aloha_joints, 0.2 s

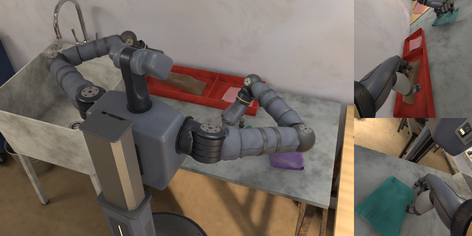R joints 70 50 -74 107 113 -100 -97, 382 -197 52, 1 -1 -100, -91 42 -2, 36, tips 15 12 125, 15 82 126, 7 44 75, -10 40 66, -22 39 60. L joints 88 68 -82 114 101 -55 -21, 497 212 152, 12 -4 -99, -46 89 -9, 24, tips 15 -20 124, 15 -74 125, 6 -43 74, -10 -40 66, -21 -39 59. Torso joints 606. Base. Camera -631 -555 1141, 62 38 -68, 48 -88 -6
[1.539, 1.192, -1.429, 1.987, 1.766, -0.958, -0.366, 0.25, 0.015, -0.020, 0.124, 0.015, -0.074, 0.125, 0.006, -0.043, 0.074, -0.010, -0.040, 0.066, -0.021, -0.039, 0.059, 1.213, 0.873, -1.289, 1.861, 1.980, -1.741, -1.685, 0.37, 0.015, 0.012, 0.125, 0.015, 0.082, 0.126, 0.007, 0.044, 0.075, -0.010, 0.040, 0.066, -0.022, 0.039, 0.060, 0.606, 0.000, 0.000, 0.000]

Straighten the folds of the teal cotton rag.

[1.539, 1.192, -1.429, 1.987, 1.766, -0.958, -0.366, 0.25, 0.015, -0.020, 0.124, 0.015, -0.074, 0.125, 0.006, -0.044, 0.074, -0.010, -0.040, 0.066, -0.021, -0.039, 0.059, 1.188, 0.850, -1.307, 1.880, 1.929, -1.727, -1.713, 0.37, 0.015, 0.012, 0.125, 0.015, 0.081, 0.126, 0.007, 0.044, 0.075, -0.010, 0.040, 0.066, -0.022, 0.039, 0.060, 0.606, 0.000, 0.000, 0.000]
